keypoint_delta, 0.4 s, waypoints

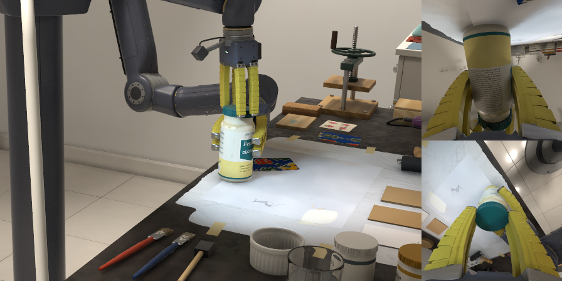R 80 356 1434, 8 100 -2, -38 4 92, 61. L 76 431 1421, -27 26 -93, 96 0 -27, 70. Camera 515, 1 29 96, 100 -5 0

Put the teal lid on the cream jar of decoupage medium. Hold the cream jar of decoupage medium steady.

R499502494497503523507496498 L500500500484500505517500496
